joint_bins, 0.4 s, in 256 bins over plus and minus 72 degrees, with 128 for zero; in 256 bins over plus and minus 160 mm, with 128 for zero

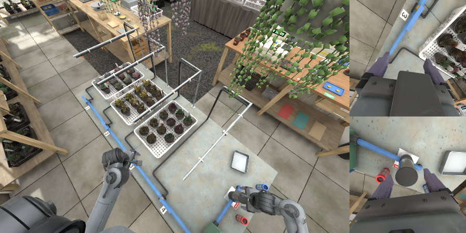R joints -6 39 -9 98 -78 -53 170, 325 -356 156, 3 -1 -100, 97 23 3, 82. L joints -34 -5 5 134 37 -96 49, 235 289 250, 9 -8 -99, 99 5 9, 94. Torso joints 688. Base. Camera 221 26 1004, 45 19 -87, 40 -92 0

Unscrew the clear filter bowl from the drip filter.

129 125 125 117 139 129 117 222 128 128 128 128 128 128 128 255 128 128 128 128
